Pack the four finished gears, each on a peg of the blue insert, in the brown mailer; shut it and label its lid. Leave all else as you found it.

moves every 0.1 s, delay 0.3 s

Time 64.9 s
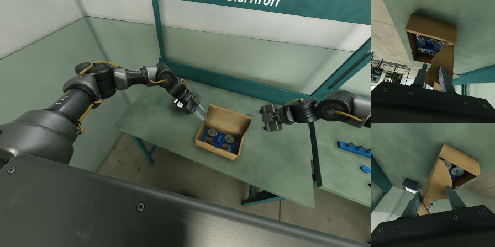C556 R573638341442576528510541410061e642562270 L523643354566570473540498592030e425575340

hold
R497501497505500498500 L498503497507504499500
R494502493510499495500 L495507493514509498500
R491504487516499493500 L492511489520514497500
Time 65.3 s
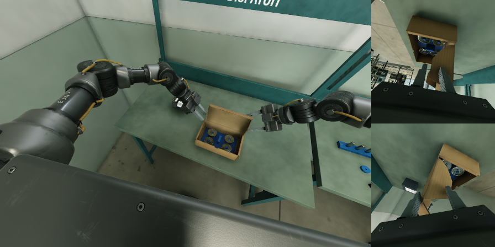C556 R574638341442577528510541410061e643562270 L522644354565570471542498591030e427574340

R490506483519499491500 L491512487522516496500
R490508481520500491500 L491514488524518496500
R491510481521500491500e508518478 L492515488524518496500
R491512482521500491500 L492516490524518497500
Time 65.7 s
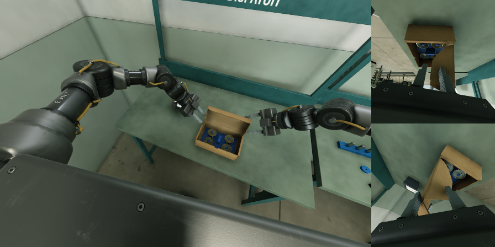C556 R571640337448575542515556418061e646565264 L520647351563574478555477580031e423574340

R491513482521499491500 L492518491524519497500e491501498
R492515483520500491500 L493518493524519498500e493501498
R493515484520500491500 L493517495523518498500e494502498
R495514487516500493500 L495514496519515499500e496503498
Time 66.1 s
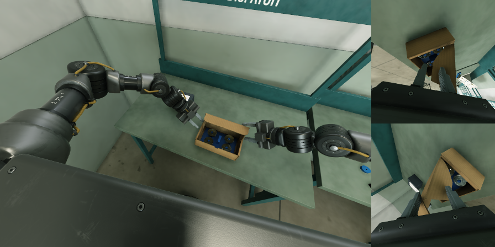C556 R568643331456568559522572434061e648570258 L517652348562577486568455557031e419574339

R497511491513500494500 L496509497514511499470e497501499
R501507496510498493500 L497496496509507499500
R504505498510496490500 L496483495505504500500
R507504500511493486500 L496467493503504500500
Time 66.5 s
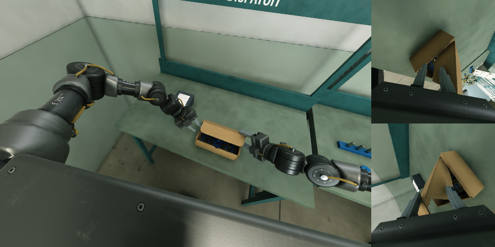C556 R566648326462557573530582452061e647583250 L515658346562579494577442526030e417575338

R509504500513491482500 L494457492503504500500
R509504501514490481500 L494450489504505500500
R509503500514491482500 L497450485505507501500
R507502500511492486500 L511461477507510501500e510467506
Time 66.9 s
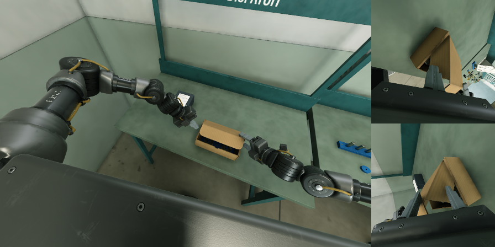C556 R568650326466550579548582468061e646590246 L513649344562579496578440516000e413568339

R506502500508494489500e500503496 L527475470509513502500e530477509
R504502500505497494500e499501499 L540493466512516502500e546490510
L545503468514517502500e553500508
L543514470514517501500e554507505
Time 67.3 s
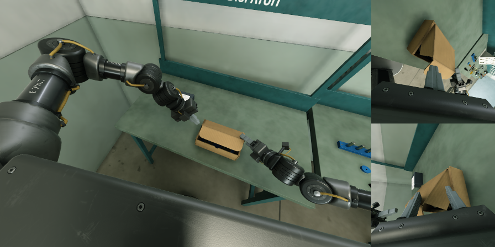C556 R571649326467545583566574486061e647591243 L516632336560580496580440501000e416556341

L540515474513516501500e552508502
L532514480511513501500e543507500
L524510485509510500500e533504498
L513506492e518503498
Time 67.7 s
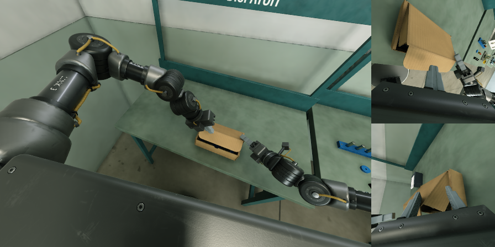C556 R571651326467544584567573488061e645592243 L530635325558582497579443476000e431557343

L505501497502502500500e506501500
Le501501500
hold
hold
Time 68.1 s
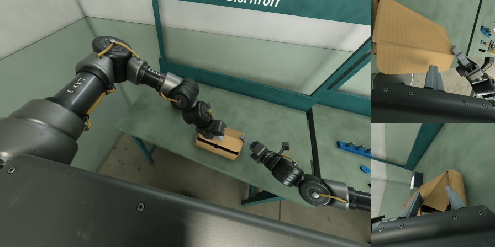C556 R571651326467544584567573488061e645592243 L539639320557582499575447461000e444559343

hold
R500500500500499499500 L499510497
L498521494
R500501500 L497529493
R499502499500499500500 L497528496
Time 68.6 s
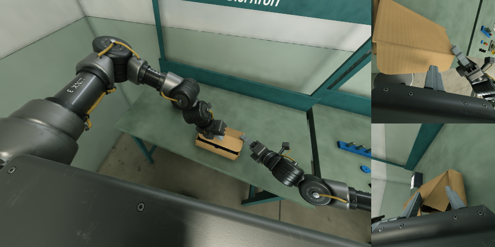C556 R571651326467544584567573488061e646592243 L539640320557582499575447461000e445559343

R499503498 L499526500
R498503497 L501526504
R498505496 L502524508500499500500
R498506496 L502522510e502513497
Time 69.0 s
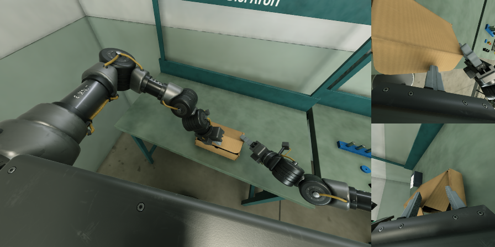C556 R571651326466544583568573489061e646592243 L538649318557582499575447461000e445567342

R498508495 L501520511
R498509494 L500517510
R497510494 L500514507
R497510494 L500511504
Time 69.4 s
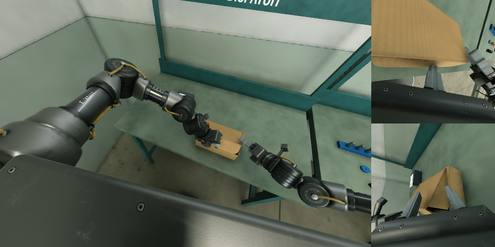C556 R570653324466544583568573489061e645593243 L539658321557582498575447461000e445574341

R497510494 L500509502
R497511494 L500507501
R497511494 L499505499
R497512494 L498501497501499500536
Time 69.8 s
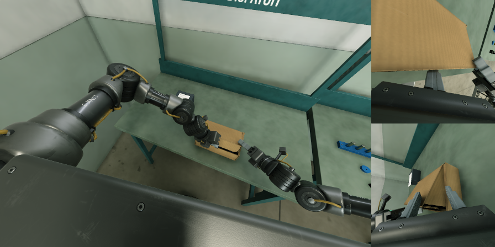C556 R569656322466544583568573489061e644596242 L539663322557582499576447461000e445577340

R497514494 L492492493501498498500
R497516494 L486483493501494497500
R497517494 L476480506501486493500
R497517494 L469482523501479489500e445507497
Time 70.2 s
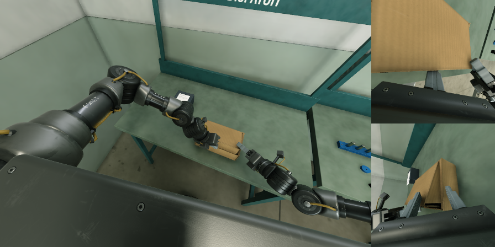C556 R568661320466544583568573489061e642600241 L537664321557582500576447462002e444579339

R498516496 L464487537501474486500e436516490
R498515497 L463490544501473485500e437518485
R499512498 L464495545502472485500e441525479
R499509499 L464498546502472485500e448526476
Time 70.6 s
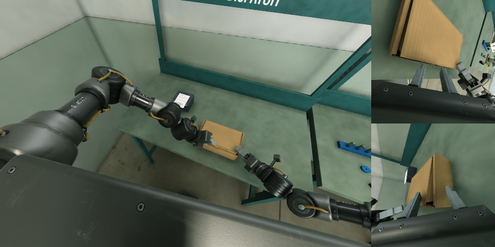C556 R567667318466544583568573489061e640602240 L528658325564576512576440476036e431580339

R500505499 L464500545502472485500e456528474
R501500499 L462501546502472485500e464527473
R502491499 L461503545502472485500e473528474
R503481499499500499465 L461504546503472485500e481526476
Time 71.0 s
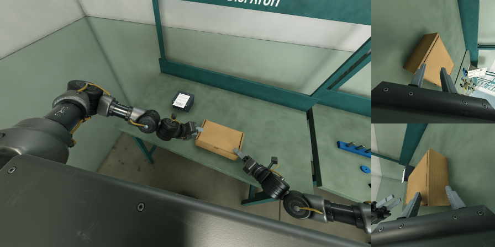C556 R567671318466544583568573489061e639605240 L515656342568563538567426501036e410588332

R504468502495500497500 L462504545503472485500
R504461504489499494500e520460511 L462504544503473485500
R503465508484498491500e518452524 L466504539502476487500
R502475509481497490500e512449536 L470504534502479489500
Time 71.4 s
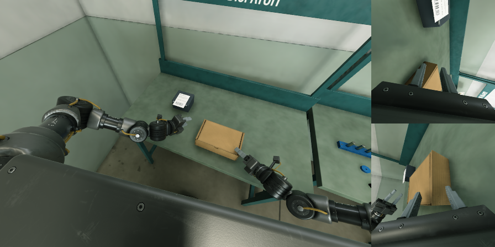C556 R568667317466545583568572489055e641603240 L500657360560549563548415520036e398597323

R501482510479498489500 L475504529501482490500
R502487510478498488500 L480503523501485492500
R503489510478498487500 L484502518501488494500
R504491511477498486500 L489501512501492496500
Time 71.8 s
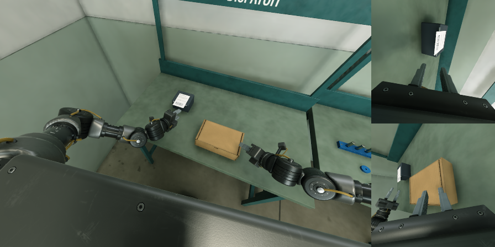C556 R568655320470564571576561477026e647588247 L487659374545538581525408530036e397605317

R505491512474498484500 L494501506
R505490513471498482500
R505490512471498482500
R503490510475498485500
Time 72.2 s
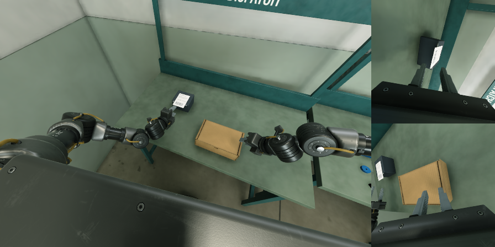C556 R569651323480585549585539465026e641568270 L481660380536534587514406531036e398608315

R502492507480499489500
R501494504487500492500
R501497502493500496500
hold
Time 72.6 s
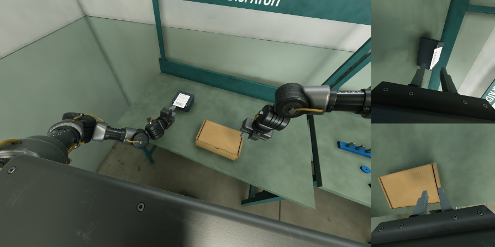C556 R571647327499599517591508460026e623552293 L481660380536534587513406531036e399609314

hold
hold
hold
L503504510500499500500
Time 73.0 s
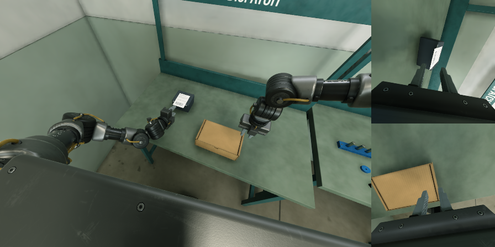C556 R571646329504600508592500460026e616549298 L481660380536534587514406531036e398609314

L507508520
L512509530
L513508532e520498511
L512505530500500499500e519496511
L510503524499500499464
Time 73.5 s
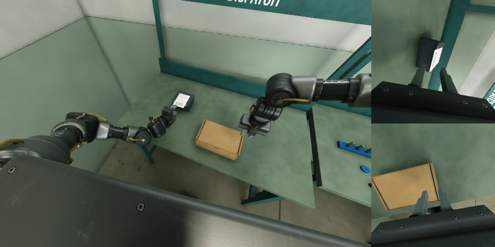C556 R571646329504600508592500460026e616549298 L484662387535534587513406531036e402609316

L505501514499500500500
hold
hold
L499500500
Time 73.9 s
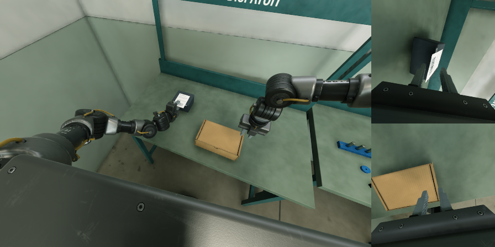C556 R571647328504600508592500460026e615549298 L487664396535534587512406532036e408609319

hold
L500499500
L499493498
L498486495
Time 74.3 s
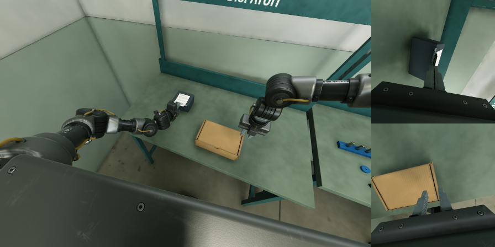C556 R571647329504600508592500460026e616549298 L487664397535534587513406532000e409608320

L496478490
L495472484
L497468478501504500500
L503470473500508500500
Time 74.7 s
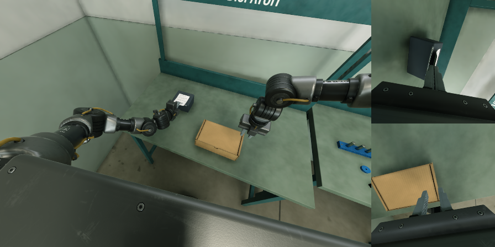C556 R571647328504600508592500460026e615549298 L487661395535535587513406532000e407607319

L513479473500515500500
L524489474500520499500e488484504
L531496476500524499500
L533499476500525500500
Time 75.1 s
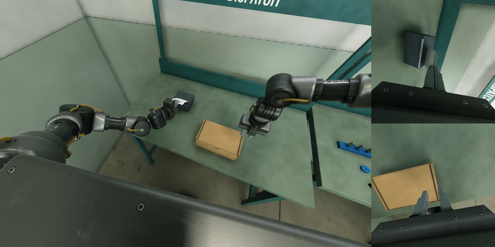C556 R571647329504600508592500460026e616549298 L488649386543535583516406531000e397601320

L532501476500525500500
L532501476500525500500
L532501476500526500500
L531501475500526500500
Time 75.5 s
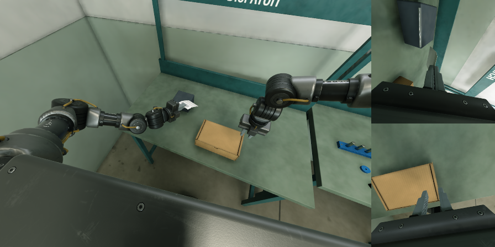C556 R571647329504600508592500460026e615549298 L499648376567534566524406524000e396596322

L531501475500525500500e515488514
L531500475500525500500
L530500475500525500500
L529500475500525500500
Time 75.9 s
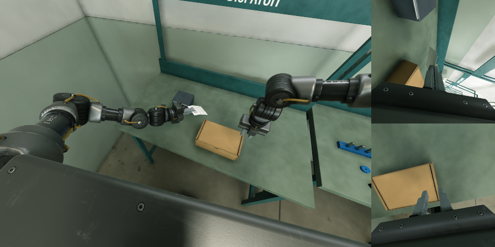C556 R571647329504600508592500460026e616549298 L510648368583534544530406516000e398594324

L529500475500525500500
L528500475500525500500
L528500475500525500500
L527500475500524500500
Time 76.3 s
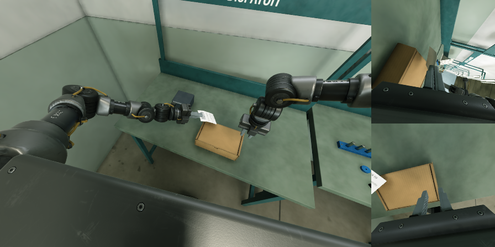C556 R571646329504600508592500460026e615549298 L521648359593534515533406505000e406590330

L526500475500523500500
L523501477500522501500
L520500481500518501500
L515500486500514500500
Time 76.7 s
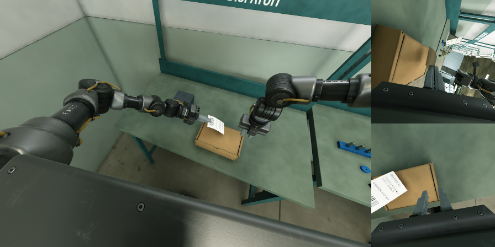C556 R571646329504600508592500460026e615549298 L532648349593533484533406494000e418588334

L508500492500508500500
hold
hold
hold
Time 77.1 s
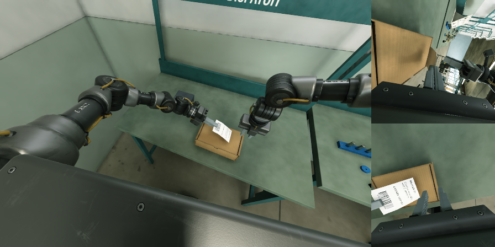C556 R571646329504600508592500460026e615549298 L539648343587534464531406487000e431586337

hold
hold
hold
hold
